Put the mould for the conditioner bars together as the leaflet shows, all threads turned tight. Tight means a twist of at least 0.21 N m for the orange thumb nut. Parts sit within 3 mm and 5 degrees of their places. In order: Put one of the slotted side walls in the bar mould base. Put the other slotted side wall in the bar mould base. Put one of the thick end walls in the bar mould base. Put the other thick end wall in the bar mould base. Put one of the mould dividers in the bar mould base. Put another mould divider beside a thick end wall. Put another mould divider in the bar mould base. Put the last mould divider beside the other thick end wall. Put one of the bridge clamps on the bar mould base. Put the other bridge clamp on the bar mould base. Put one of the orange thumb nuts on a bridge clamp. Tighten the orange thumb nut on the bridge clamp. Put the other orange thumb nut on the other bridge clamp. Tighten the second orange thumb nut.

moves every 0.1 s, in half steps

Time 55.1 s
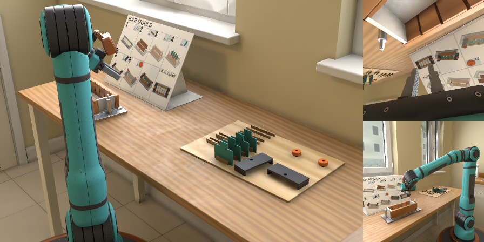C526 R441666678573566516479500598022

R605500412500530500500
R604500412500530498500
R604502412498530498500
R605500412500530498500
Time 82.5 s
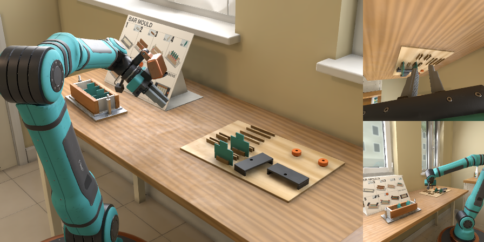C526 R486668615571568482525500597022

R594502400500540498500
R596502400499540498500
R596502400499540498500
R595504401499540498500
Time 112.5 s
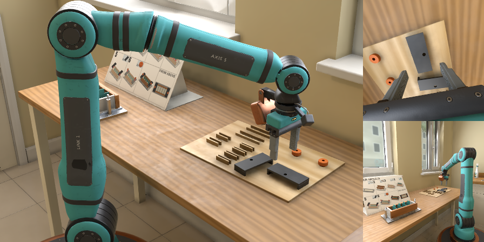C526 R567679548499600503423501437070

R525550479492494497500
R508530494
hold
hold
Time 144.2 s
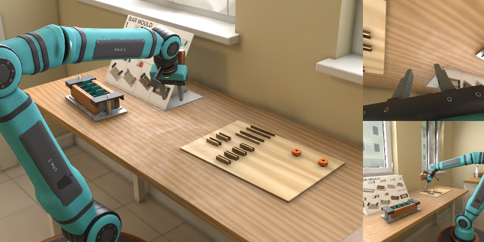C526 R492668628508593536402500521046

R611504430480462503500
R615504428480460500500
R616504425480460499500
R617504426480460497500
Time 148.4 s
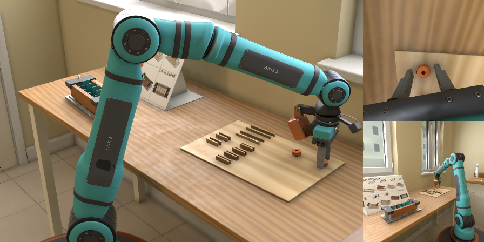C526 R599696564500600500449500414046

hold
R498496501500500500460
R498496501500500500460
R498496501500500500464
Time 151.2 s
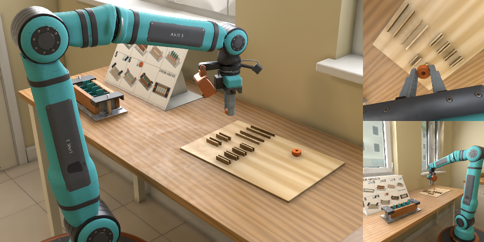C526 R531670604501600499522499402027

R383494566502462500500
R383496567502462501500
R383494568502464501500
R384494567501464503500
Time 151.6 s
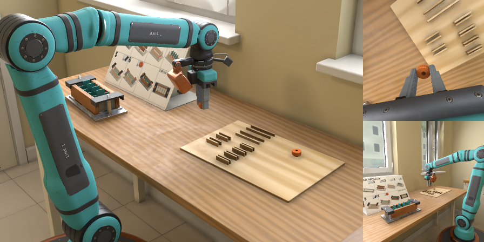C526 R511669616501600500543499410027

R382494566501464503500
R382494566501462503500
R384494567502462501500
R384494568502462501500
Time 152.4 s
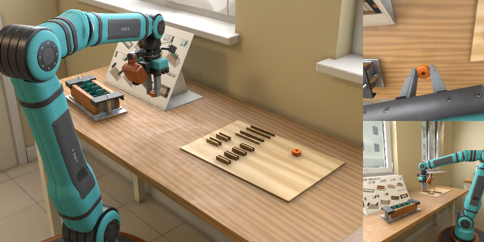C526 R470668639501600499578499437027

R383496569501462502500
R383496566501464502500
R382498568501464502500
R382500568501464502500
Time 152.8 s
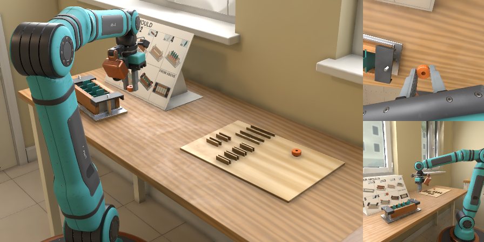C526 R450667651501600500590499456027

R386506567501464502500
R401516557501468502500
R423528545501474502500
R454530527
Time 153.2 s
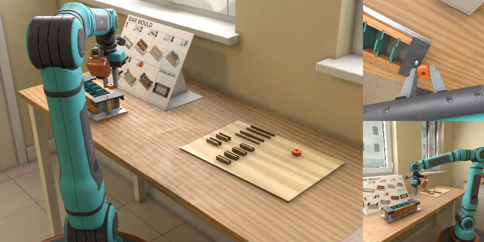C526 R433670661501600500597499474027

R478530512
R493518504500498502500
R498508499
R500500498
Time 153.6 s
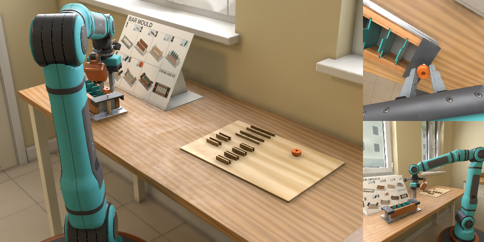C526 R430674663500600500597500478027

hold
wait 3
R501498496
hold
hold
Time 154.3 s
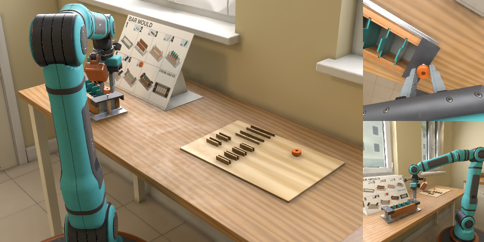C526 R430674662500600500597500478027

R499498496
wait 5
R500500498
R500504498
R500506498
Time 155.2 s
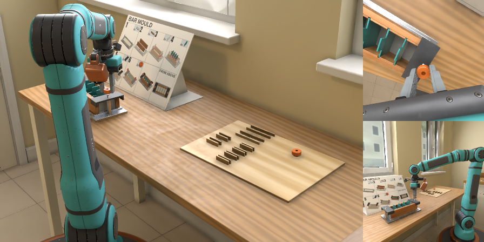C526 R430674662500600500597500478027

R500508498
R500510498
R500512498
R498510499
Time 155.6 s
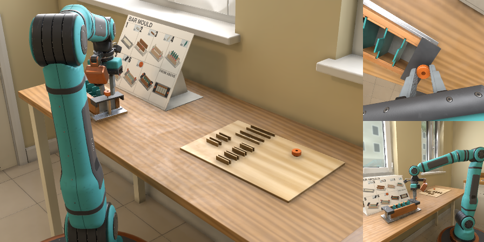C526 R430677662500600500597500478027

R498508499
hold
hold
R500500498
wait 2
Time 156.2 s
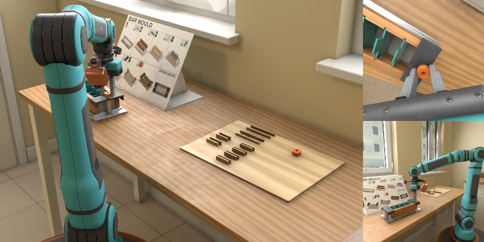C526 R430678662500600500597500478027

R499498496500546500500
R499498496500594500500
R499498496500628500500
R498498496500636500500
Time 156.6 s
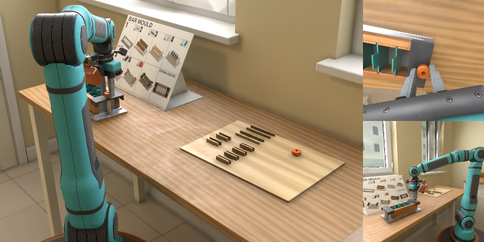C526 R430678662500600500579500439027

R498498497500638500500
R500498497500640500500
R499498497500640500500
R499498498500638500500
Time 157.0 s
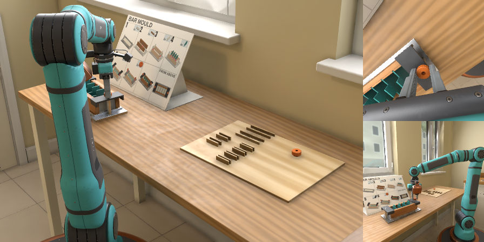C526 R430678662500600500507500400027

R498498498500638500500
R498498498500638500500
R499498498502638499500
R499498498502636499500
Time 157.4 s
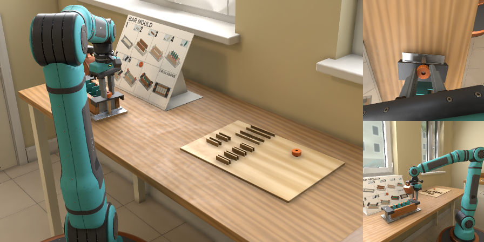C526 R430678662500600500430500428027

R499498499500636500500
R499498497500638500500
R499498497500638500500
R498498498500638500500
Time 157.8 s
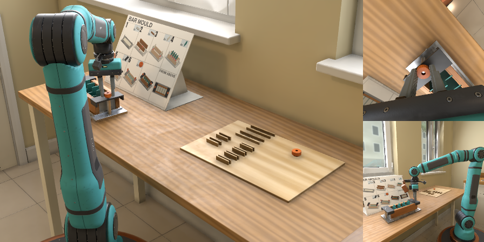C526 R430678662500600500400500503027

R498498498500638500500
R500498498500638500500
R499498498500638500500
R499498498500638500500
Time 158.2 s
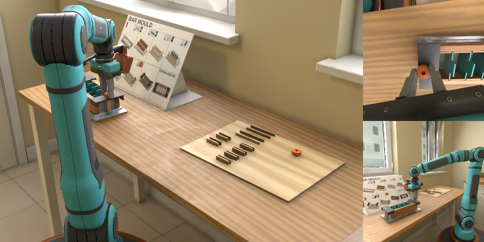C526 R430678662500600500436500576027

R500498497500638500500
R499498497500636500500
R499498498500636500500
R500498498500638500500
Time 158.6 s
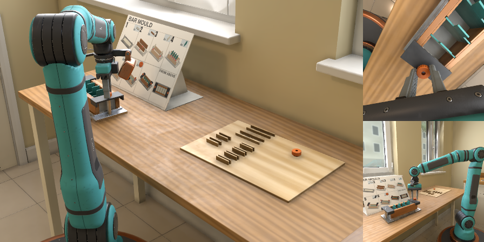C526 R430678662500600500513500599027

R500498498500638500500
R499498498500638500500
R499498498500636500500
R500498497500630500500
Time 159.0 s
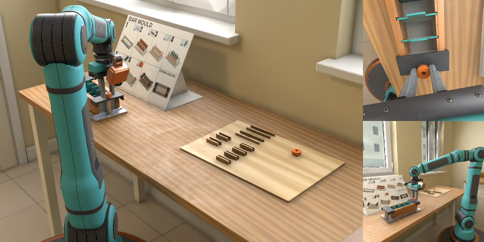C526 R430678662500600500582500557027

R499498497500592500500
hold
hold
R500498498500502500500
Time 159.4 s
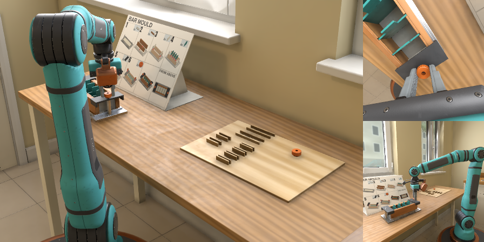C526 R430678662500600500598500520027

hold
R500498498500502500510
hold
hold
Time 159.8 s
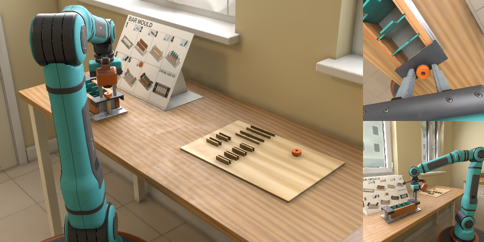C526 R430678662500600500598500519037

hold
R498498498500492500500
R498498498500454500500
R498498498500410500500
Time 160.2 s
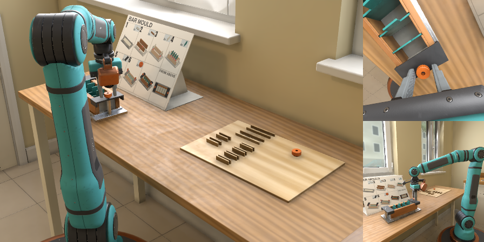C526 R430678662500600500595500533037

R499498498500380500500
R499498497500370500500
R500498497500366500500
R499496499501366499500
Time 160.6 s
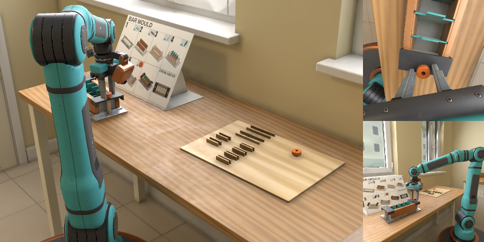C526 R430678662500600499544501590037

R499496498502366499500
R499498498502366499500
R500498498500366500500
R500498498500366500500
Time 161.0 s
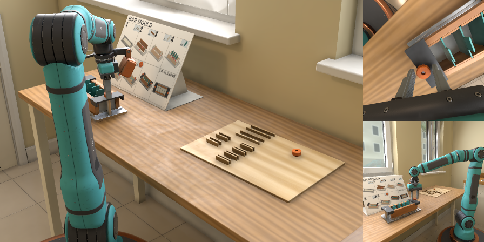C526 R430678662500600500464500593037

R499498498500366500500
R499498497500366500500
R498498499500368500500
R499498498500368500500
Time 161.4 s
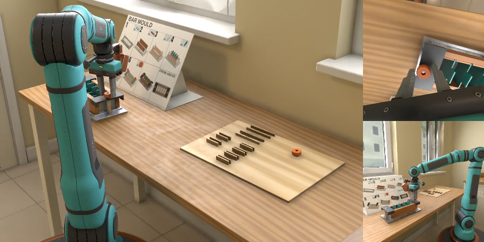C526 R430678663500600500408500538037

R499498498500366500500
R499498496500366500500
R500496496500366502500
R498496498500366502500
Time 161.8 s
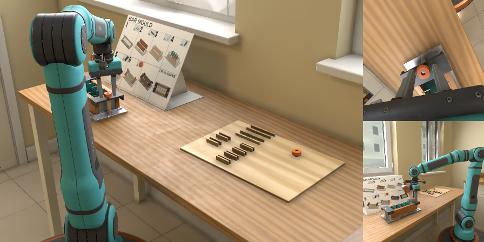C526 R430678662500600500409500459037

R499498497500366500500
R499498497500366500500
R500498497500368500500
R500498497500368500500
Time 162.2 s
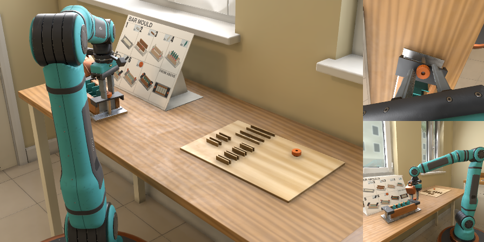C526 R430678662500600500467500406037

R499498498500366500500
R500498498500368500463
R500498498500402500500
R498498498500448500500
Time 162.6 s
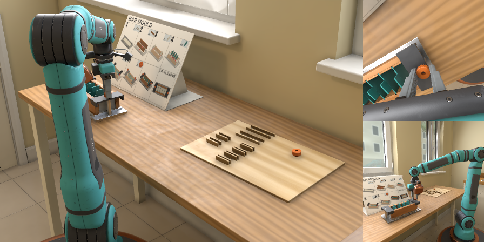C526 R430678662500600500536500407027

R499498497
R499498497500500500500
R499498497500536500500
R499498497500580500500
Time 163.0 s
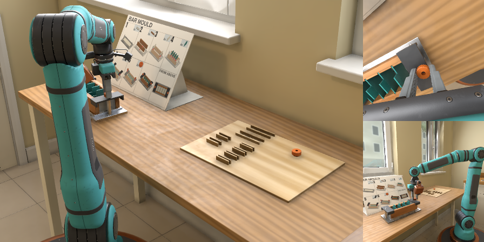C526 R430678662500600500529500404027

R499498497500616500500
R498498498500630500500
R498498498500634500500
R500498498500634500500
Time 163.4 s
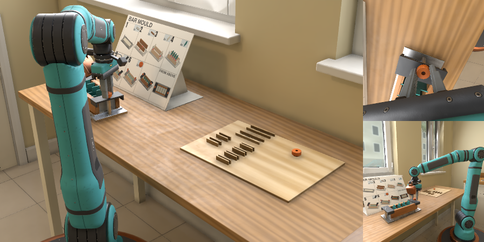C526 R430678662500600500453500412027

R499498498500634500500
R499498498500634500500
R499498499500634500500
R499498497502634501500
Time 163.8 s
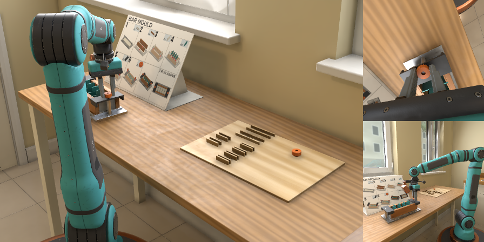C526 R430678662500600500404500473027

R499498497502634501500
R498498498500634500500
R498498498500634500500
R500498498500634500500
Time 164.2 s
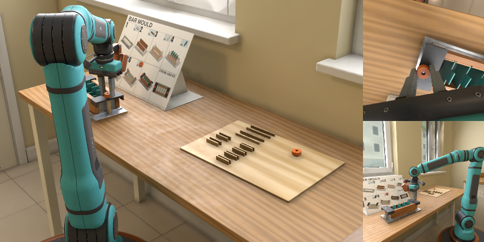C526 R430678662500600500415500552027

R499498498500634500500
R499498498500634500500
R498498499500634500500
R499498497500632500500
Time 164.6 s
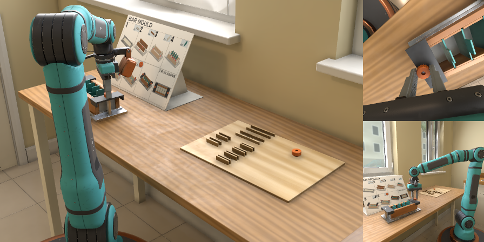C526 R430678662500600500479500598027

R499498497500632500500
R498498498500634500500
R500498498500634500500
R499498498500634500500
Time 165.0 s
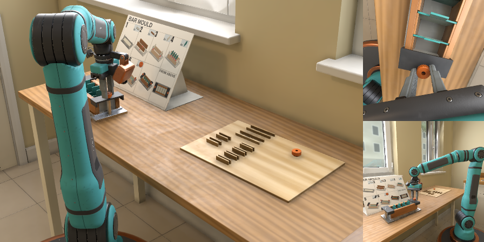C526 R430678662500600500556500583027

R499498498500634500500
R499498498500634500500
R498498499500606500500
R499498497500562500500
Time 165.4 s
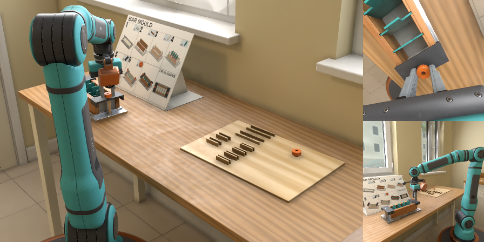C526 R430678662500600500597500524027

hold
hold
hold
R500498498500500500510
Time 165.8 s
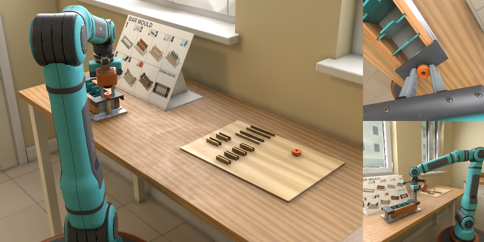C526 R430678662500600500598500519027

hold
hold
R498498498500472500500
R498498498500428500500
